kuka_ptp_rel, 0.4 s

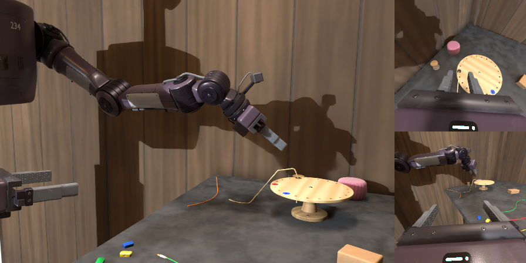R joints -11 84 -40 110 24 39 -123, 430 -228 924, 55 83 -8, 83 -55 1, 110. L joints 54 0 -37 50 15 -61 -145, 806 119 956, 73 22 -64, 29 -96 0, 36. Torso joints 724. Camera 819 -752 1101, -24 96 -14, 97 24 0

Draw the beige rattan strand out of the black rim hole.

R: PTP_REL {A1 -0.17, A2 0.72, A3 0.07, A4 0.64, A5 0.58, A6 -0.35, A7 0.44}
L: PTP_REL {A1 0.04, A2 -0.07, A3 0.34, A4 0.37, A5 0.41, A6 -0.35, A7 -0.74}
SET_torso({t1 -16.5})
